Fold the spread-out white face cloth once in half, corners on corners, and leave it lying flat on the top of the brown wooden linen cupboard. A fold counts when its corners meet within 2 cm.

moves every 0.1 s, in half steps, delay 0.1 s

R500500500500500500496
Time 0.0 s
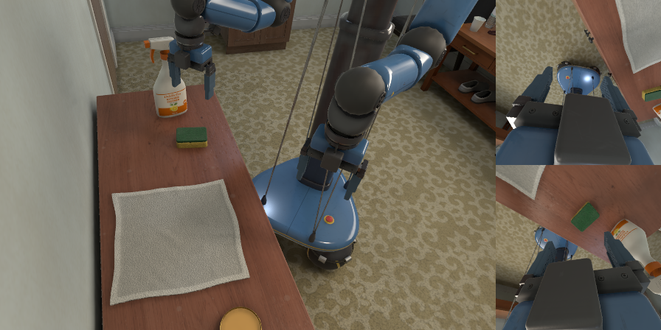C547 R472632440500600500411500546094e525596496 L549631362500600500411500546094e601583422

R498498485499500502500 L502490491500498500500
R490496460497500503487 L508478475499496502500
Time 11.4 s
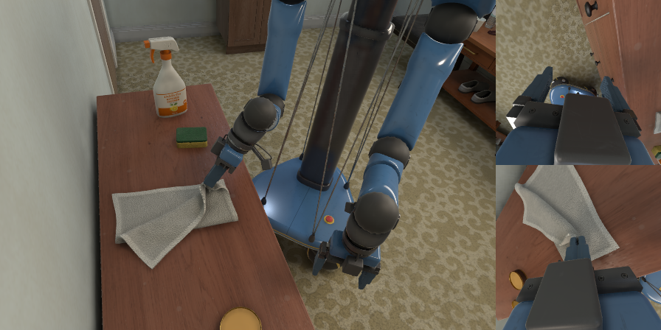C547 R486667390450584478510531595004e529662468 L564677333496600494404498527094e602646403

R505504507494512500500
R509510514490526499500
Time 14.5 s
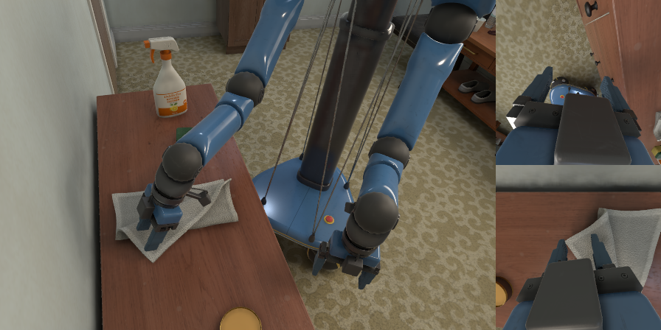C547 R453671349462590479451499587048e507625435 L564677333496600494404498527094e602646403

hold
hold
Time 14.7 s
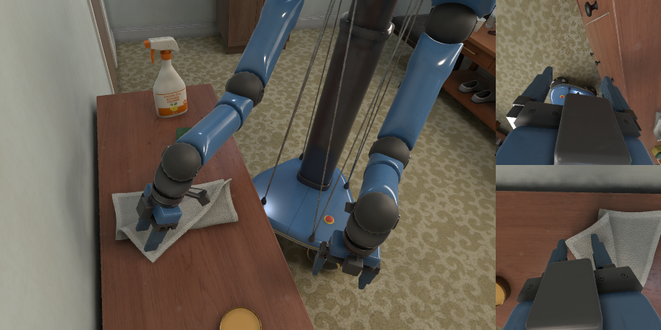C547 R453672349462590478450500587048e507626435 L564677333496600494404498527094e602646403

R502522501498518506500
R504544501494534510500
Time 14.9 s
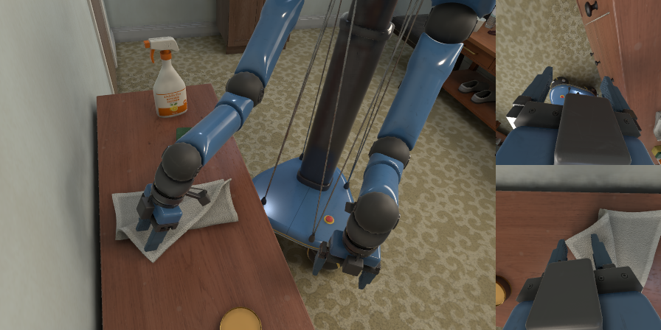C547 R453672349462590478450500587048e507626436 L564677333496600494404498527094e602646403

R504544501495528509500
R502532501498516506500
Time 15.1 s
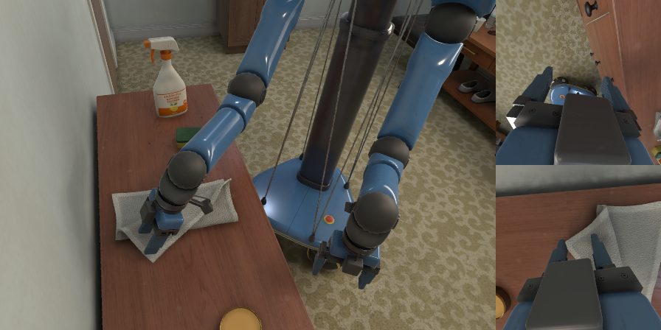C547 R454675350458589481458500591048e509626435 L564677333496600494404498527094e602646403

R502516501
hold
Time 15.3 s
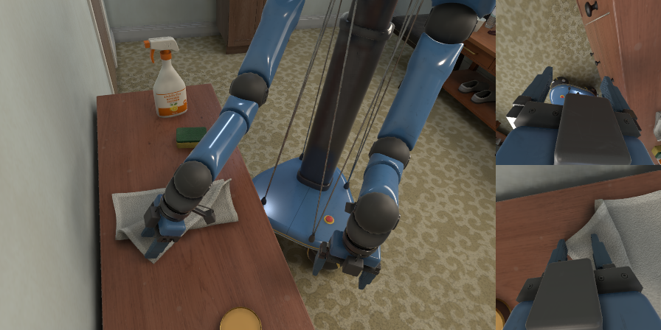C547 R454680350453587484467500595048e510625434 L564677333496600494404498527094e602646403

hold
hold
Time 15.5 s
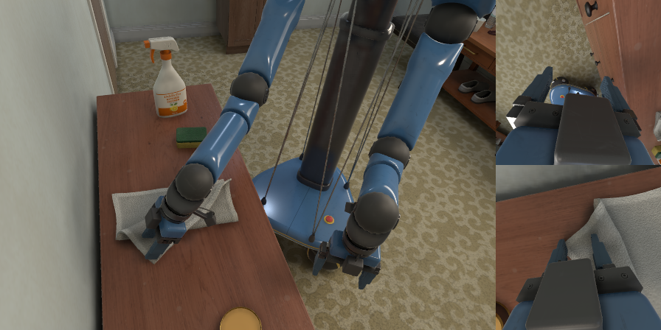C547 R454681350452587484468500595048e510625434 L564677333496600494404498527094e602646403

R500502500
hold
R499504502
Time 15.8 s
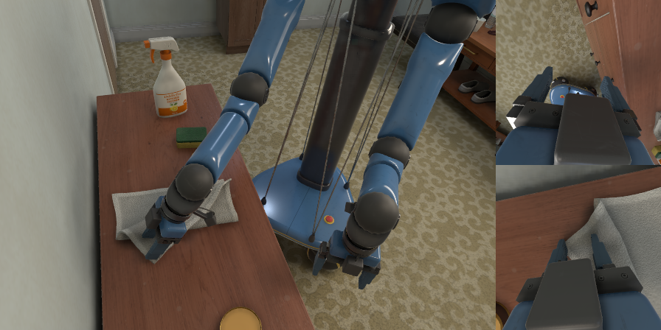C547 R454681350453587484468500595048e510625434 L564677333496600494404498527094e602646403

hold
R499506502500500500490
R498506506500500500490
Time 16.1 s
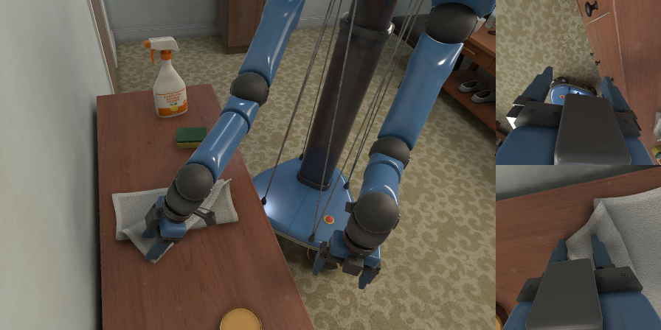C547 R454681350452587484468500595047e510625434 L564677333496600494404498527094e602646403

R496506510498500499490
R495506514
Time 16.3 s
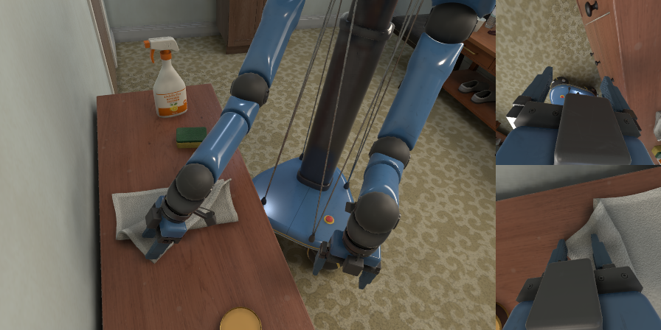C547 R454681350452586484468500595047e510625434 L564677333496600494404498527094e602646403

R494506516501500498490
R494508516501500498490
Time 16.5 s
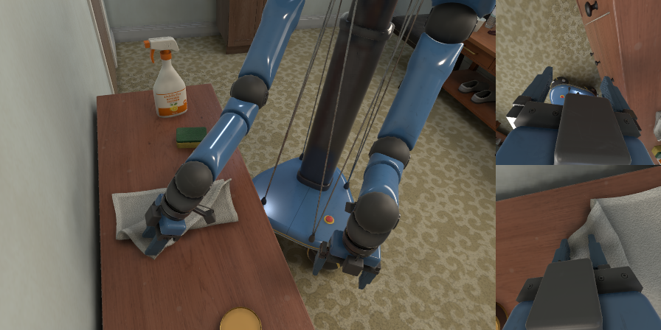C547 R454681352453587483468500595037e510628436 L564677333496600494404498527094e602646403

R494508516500502500490
R494506516500502500490
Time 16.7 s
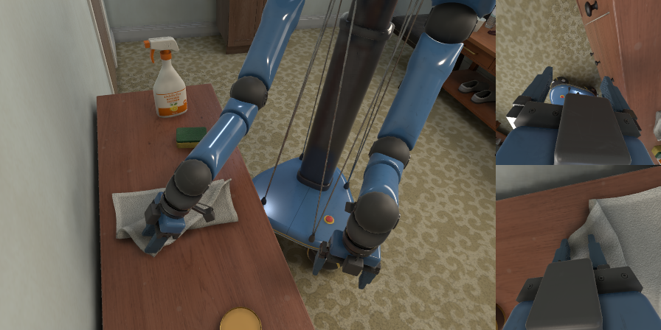C547 R453681353453587484468500595029e510629437 L564677333496600494404498527094e602646403

R494508516501500498490
R495508512501500498490
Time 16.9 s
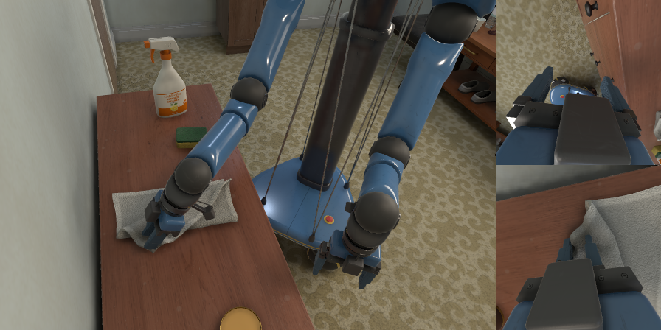C547 R453681354453587484468501595020e510631438 L564677333496600494404498527094e602646403

R498508506500500500491
R497508503502500501492
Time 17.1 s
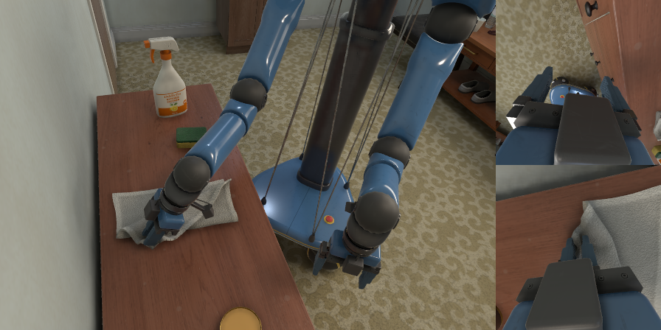C547 R452681355453587483468501595010e510633439 L564677333496600494404498527094e602646403

R499508502503500500495
R499508502501500498500
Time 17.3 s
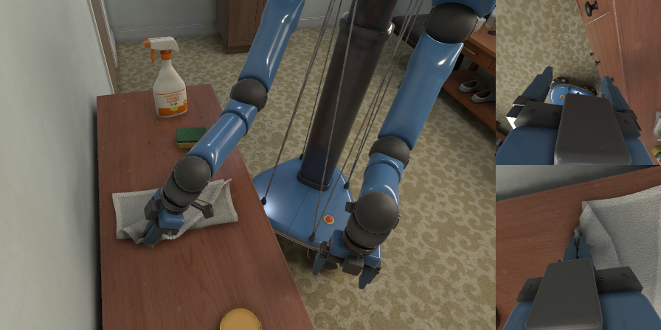C547 R452681355452586484468500595007e510633439 L564677333496600494404498527094e602646403

hold
hold
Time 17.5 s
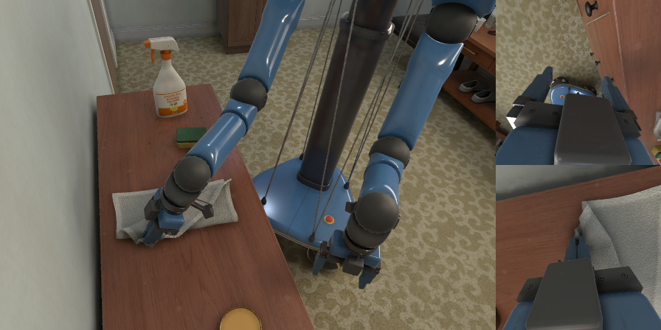C547 R452681355453587484468500595004e510633439 L564677333496600494404498527094e602646403

hold
hold
R512492505500498500500
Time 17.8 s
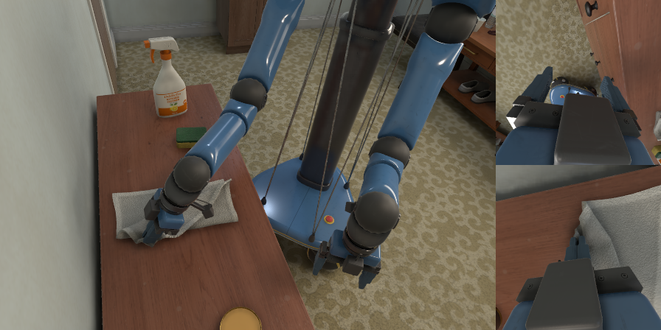C547 R452681355453587484468500595004e510633439 L564677333496600494404498527094e602646403

R522478511498494499500
R523456520494484498500
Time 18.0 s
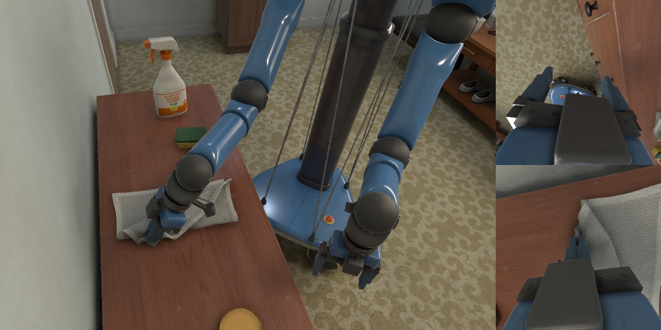C547 R454680356453587483467501594004e510634440 L564677333496600494404498527094e602646403

R518438531491476495500
R500436545491470495500
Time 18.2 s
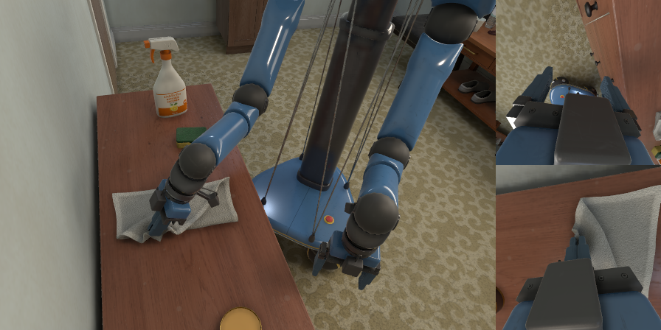C547 R456675358456587477460504592004e512639443 L564678333496600494404498527094e602646403

R479446551490468496500
R458466554488470495500
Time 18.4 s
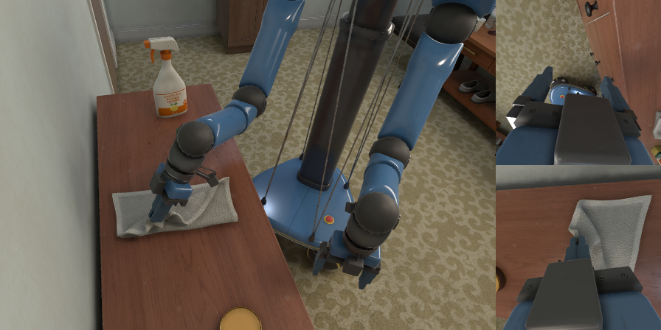C547 R456668364460586469450508586004e511644448 L564677333496600494404498527094e602646403

R446484553488470495500
R441502549488470495500
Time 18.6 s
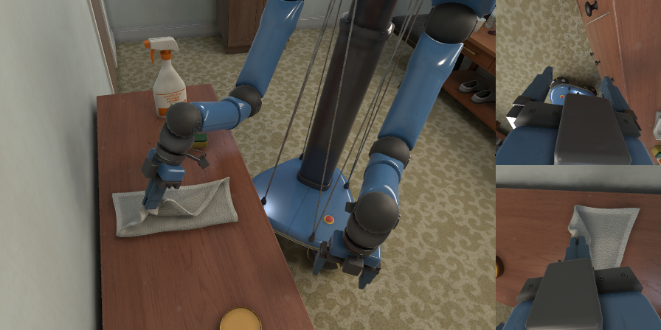C547 R451665369466586461441512580004e508648454 L564677333496600494404498527094e602646403

R442516542490472496500
R452522530493476496500
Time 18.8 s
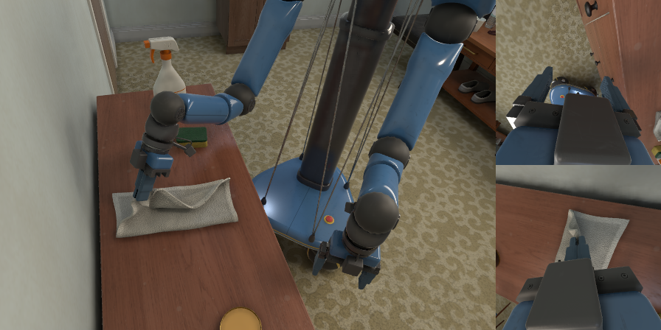C547 R444666375472584454433517572004e504650459 L564677333496600494404498527094e602646403

R467520516494482498500
R483512507496490499500
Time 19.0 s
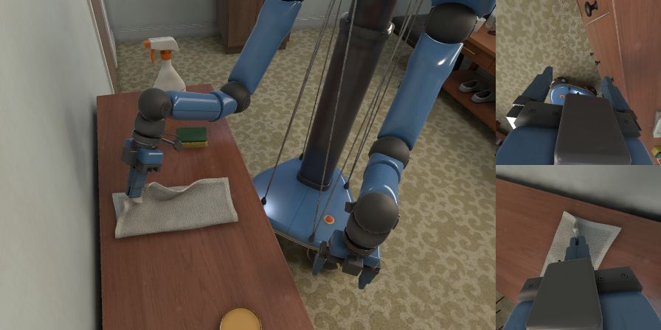C547 R439668377477583450427519566004e501651463 L564677333496600494404498527094e602646403

hold
R502500501
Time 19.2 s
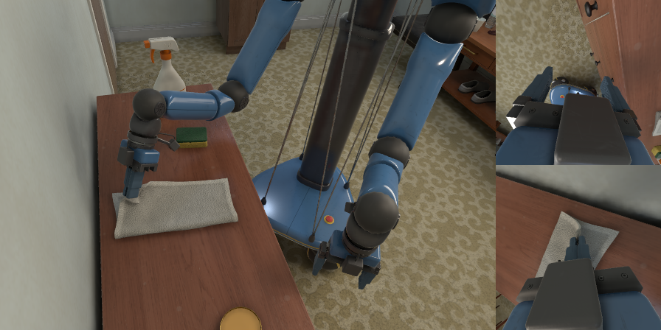C547 R438670378479583448425520563004e499651464 L564677333496600494404498527094e602646403

hold
hold
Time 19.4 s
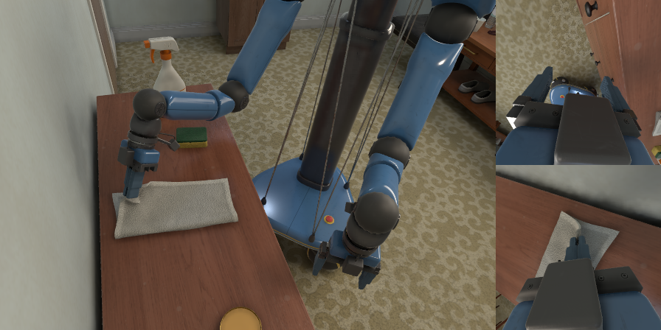C547 R438670378478583448426520564004e499651464 L564677333496600494404498527094e602646403

hold
R493502502498496499500
R485506505496494499500
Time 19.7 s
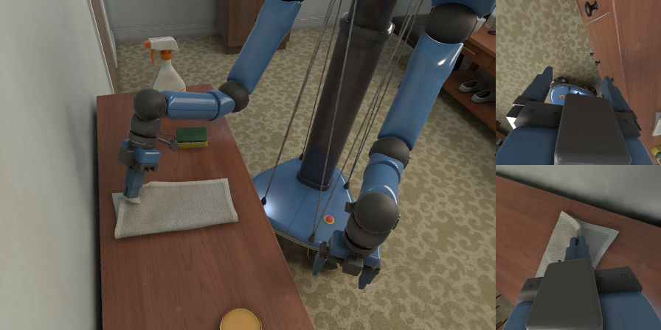C547 R438670378478583448426520564004e499651464 L564677333496600494404498527094e602646403

R478516507496494499500
R473526506498494499500
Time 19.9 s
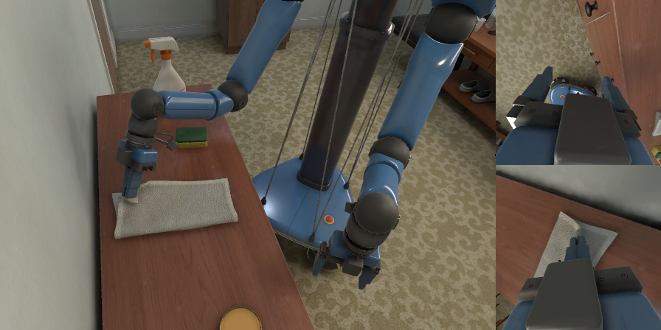C547 R437670378480582447424521562004e498651465 L564677333496600494404498527094e602646403

R479526503
R487522499500500500526
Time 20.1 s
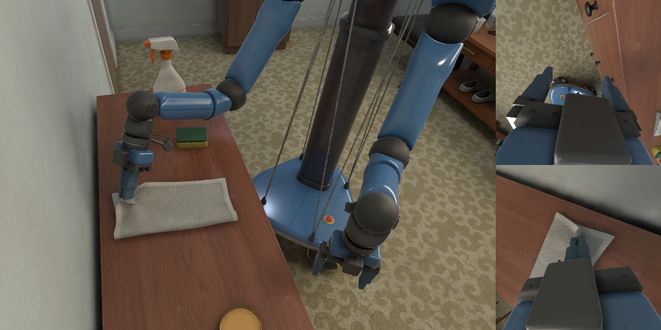C547 R434673379482582446423522560004e497651466 L564677333496600494404498527094e602646403

R497512497
hold
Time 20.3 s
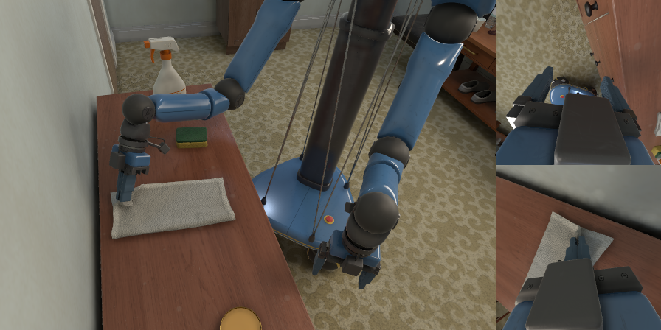C547 R432676379482582446423522560004e496651466 L564677333496600494404498527094e602646403

R500498500
hold
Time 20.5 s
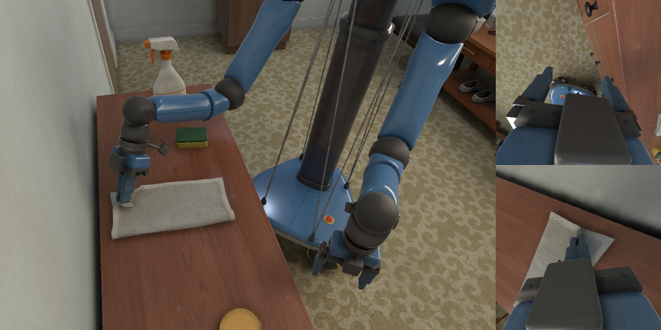C547 R432676379482582446423522560008e496651466 L564677333496600494404498527094e602646403

hold
hold
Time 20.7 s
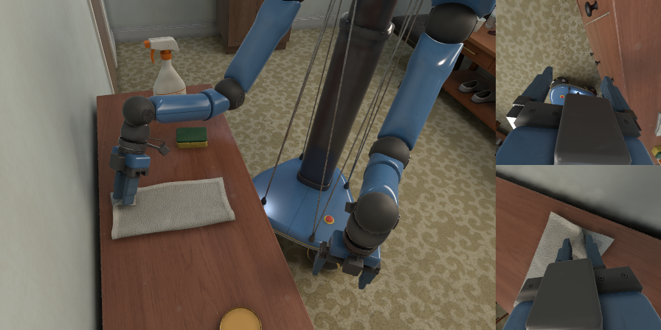C547 R432676379482582446423522560030e496650466 L564677333496600494404498527094e602646403

hold
hold
R497474503500500500505
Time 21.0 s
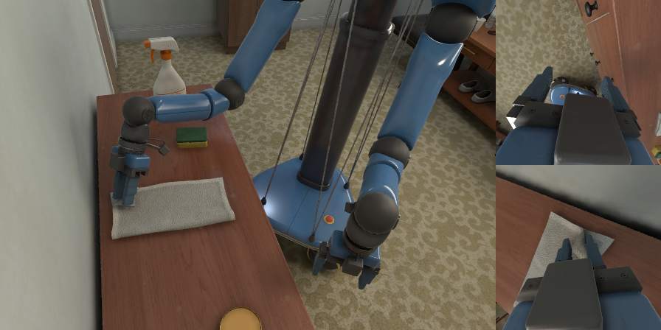C547 R432676379482582446423522560030e496650466 L564677333496600494404498527094e602646403

R495446503500500500530
R496416502
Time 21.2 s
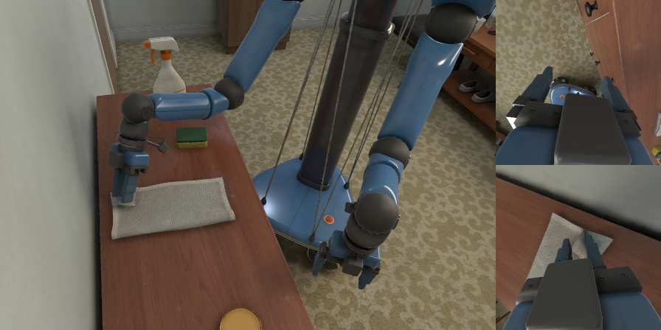C547 R432672379481582446423522560030e496650466 L564677333496600494404498527094e602646403

R500402500
R504412498
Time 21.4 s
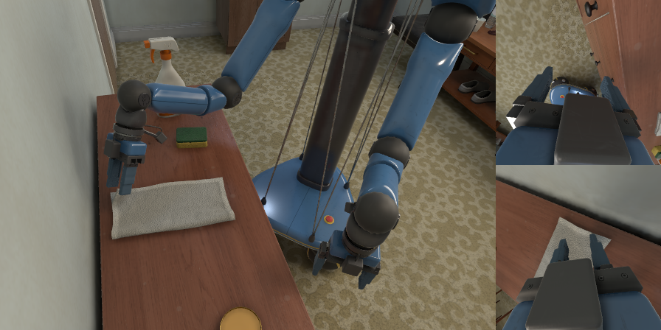C547 R431663379481582446423522560050e494648464 L564677333496600494404498527094e602646403

R507436498
R504466498
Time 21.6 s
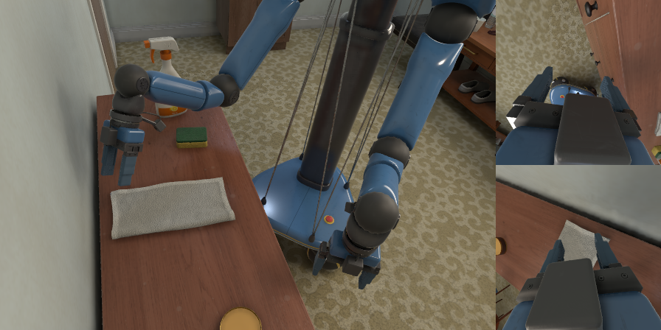C547 R432654379481582446423522560060e492645462 L564677333496600494404498527094e602646403

hold
hold
